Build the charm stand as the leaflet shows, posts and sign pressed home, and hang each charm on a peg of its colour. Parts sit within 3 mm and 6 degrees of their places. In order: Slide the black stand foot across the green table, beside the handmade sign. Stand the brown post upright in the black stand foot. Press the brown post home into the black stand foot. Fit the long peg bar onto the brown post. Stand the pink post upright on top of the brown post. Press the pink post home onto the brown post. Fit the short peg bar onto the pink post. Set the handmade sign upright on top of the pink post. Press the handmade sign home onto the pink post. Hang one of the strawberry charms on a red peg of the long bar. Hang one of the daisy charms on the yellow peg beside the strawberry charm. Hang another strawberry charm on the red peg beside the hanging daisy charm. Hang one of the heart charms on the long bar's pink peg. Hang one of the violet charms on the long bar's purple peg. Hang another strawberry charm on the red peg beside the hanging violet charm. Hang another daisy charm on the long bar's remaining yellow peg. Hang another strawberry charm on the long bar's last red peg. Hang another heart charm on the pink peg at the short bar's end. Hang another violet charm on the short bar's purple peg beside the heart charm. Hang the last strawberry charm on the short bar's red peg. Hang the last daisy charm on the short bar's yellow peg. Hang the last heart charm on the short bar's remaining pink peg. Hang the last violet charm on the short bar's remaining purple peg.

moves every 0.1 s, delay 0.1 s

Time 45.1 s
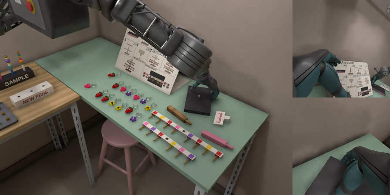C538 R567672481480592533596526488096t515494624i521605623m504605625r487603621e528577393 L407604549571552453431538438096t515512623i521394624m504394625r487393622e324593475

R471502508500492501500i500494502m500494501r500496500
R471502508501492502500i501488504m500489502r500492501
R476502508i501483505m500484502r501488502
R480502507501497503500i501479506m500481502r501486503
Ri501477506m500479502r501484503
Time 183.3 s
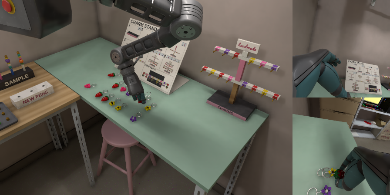C538 R496665460525593527532519407014t515528624i515569626m506545563r490543555e531564430 L361599525583552479456538418096t515512623i521394624m504394625r487393622e308587427

R535494512514501486500e504491492
R536495512514500486500
R537496513514500486500
R537497511514500486500
R537497511515500485500
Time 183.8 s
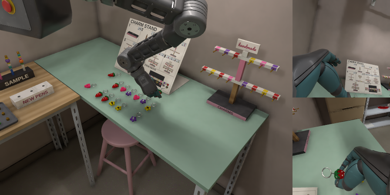C538 R515662467546575548537533413014t515528624i515569626m506545563r490543555e532561426 L361599525583552479456538418096t515512623i521394624m504394625r487393622e308588427

R537498510515499486500
R537498510514499486500
R537498510514499486500
R537498510514499486500
R536498509514499486500
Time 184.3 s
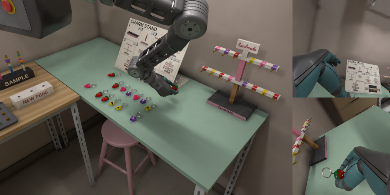C538 R534660473560547565548543424014t515528624i515569626m506545563r490543555e532561423 L361599525583552479456538418096t515512623i521394624m504394625r487393622e308588427

R536498508514499486500
R535498508515499486500
R534497508515499486500
R533496507514499487500
R529496506512498488500e497507508
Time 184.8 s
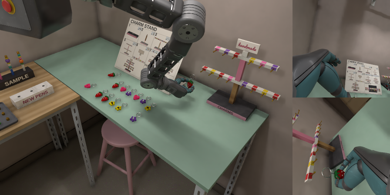C538 R552657477566514574561548437014t515528624i515569626m506545563r490543555e531565425 L361599525583552479456538418096t515512623i521394624m504394625r487393622e308588427

R523497504510499491500
R514497503507499494500
R506499501503500497500
hold
hold
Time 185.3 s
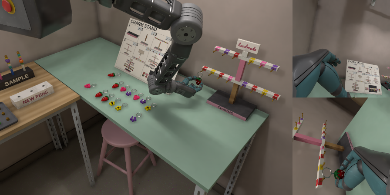C538 R559656479566500575566548443014t515528624i515569626m506545563r490543555e530567427 L361599525583552479456538418096t515512623i521394624m504394625r487393622e308587427

hold
R500499501498501498500
R500499503497501497500
R500499505496501496500
R501499505496501496500
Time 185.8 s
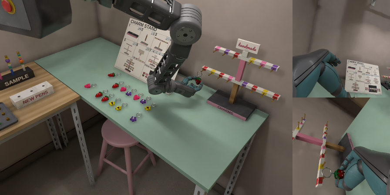C538 R559656480566500575567544440014t515528624i515569626m506545563r490543555e529568429 L361599525583552479456538418096t515512623i521394624m504394625r487393622e308587427

R505499508498501497500
R510500512
R513500514
R512502513
R507506508
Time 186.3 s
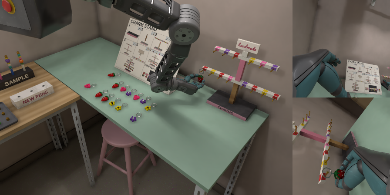C538 R563655485567499574568541439014t515528624i515569626m506545563r490543555e529569432 L361599525583552479456538418096t515512623i521394624m504394625r487393622e308587427

R502510503t501510497i501488497
R500508500t500503499i500496499
Rt500499500i500501500
Rt500497500i500503500
Rt500496500i500505500
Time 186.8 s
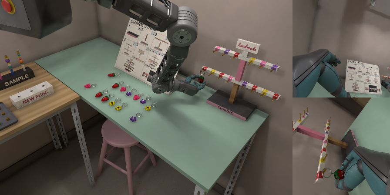C538 R564658486567499574568541439017t515526624i515571626m506545563r490543555e528571433 L361599525583552479456538418096t515512623i521394624m504394625r487393622e308587427

hold
Rt500497500i500502500m500499504r500499503
Rt500497500m500499506r500499505
Ri500499500m500500506r500499506
Rm500500506r500499506
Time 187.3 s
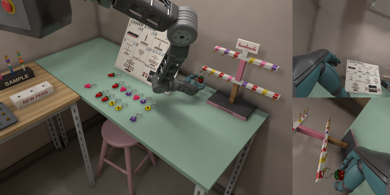C538 R564658486567500574568541439023t515521624i515574626m506544568r490542560e528571433 L361599525583552479456538418096t515512623i521394624m504394625r487393622e308587427

Rm500500505r500499505
Rm500499503
Rm500500502r500499502
hold
R496500495r500500501
R488500487m500500501
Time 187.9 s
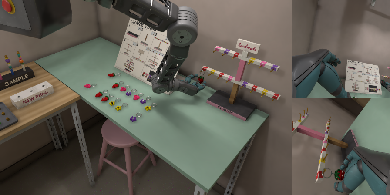C538 R564658486567499574568541439023t515521624i515574626m506543574r490540566e528571433 L361599525583552479456538418096t515512623i521394624m504394625r487393622e308587427

R483501482497500502500
R483502483494501507500
R487503488491502511500
R489504492489502514500
R489504494487501515500
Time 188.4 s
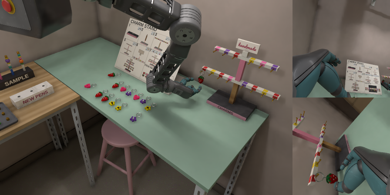C538 R556660478567517572561542433023t515521624i515574626m506543574r490540566e530567427 L361599525583552479456538418096t515512623i521394624m504394625r487393622e308587427

R488503494487501515500
R487503493487502515500e506484493
R486503493487502515500e505485494
R484502493487502515500e505485494
R482501492487502515500
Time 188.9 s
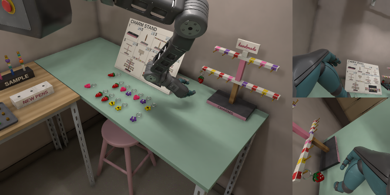C538 R549663474561550562548540422023t515521624i515574626m506543574r490540566e533559423 L361599525583552479456538418096t515512623i521394624m504394625r487393622e308587427

R480501492487501515500
R479501492487501515500
R477501492487501515500
R476501491487502515500
R473501490487502515500
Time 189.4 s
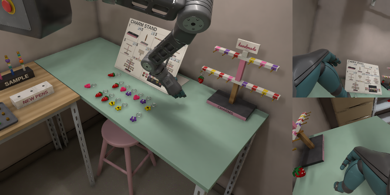C538 R537664469545576546536532412023t515521624i515574626m506543574r490540566e534554421 L361599525583552479456538418096t515512623i521394624m504394625r487393622e308588427

R472500490486501515500
R469500490486501515500
R467500490486501515500
R464501489486501514500
R462501488486501514500
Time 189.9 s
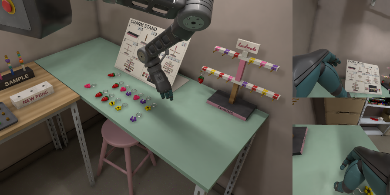C538 R520665463524594525528518406023t515521624i515574626m506543574r490540566e534554423 L361599525583552479456538418096t515512623i521394624m504394625r487393622e308588427

R460501488486501514500
R457501488486501515500
R460502488488501513500
R467502490490501510500
R478502493493501506500
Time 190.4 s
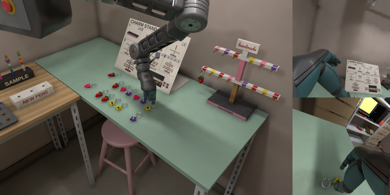C538 R500666456503600503524502403023t515521624i515574626m506543574r490540566e533559429 L361599525583552479456538418096t515512623i521394624m504394625r487393622e308588427

hold
R498500500
R501500500500500501500
R500500500
R500500500500500500500
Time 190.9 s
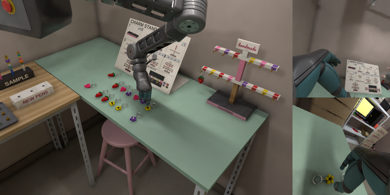C538 R497666455500600500524500403023t515521624i515574626m506543574r490540566e533560431 L361599525583552479456538418096t515512623i521394624m504394625r487393622e308588427

hold
R501501500
R503508501e499501506
R505516501
R506522502
R505523502
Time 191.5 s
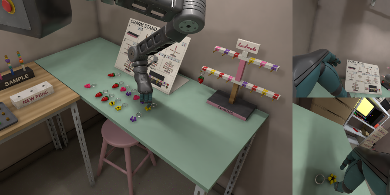C538 R499671456500600500524500403023t515521624i515574626m506543574r490540566e532561433 L361599525583552479456538418096t515512623i521394624m504394625r487393622e308587427

R504520501
R502515501
R501508500
hold
hold
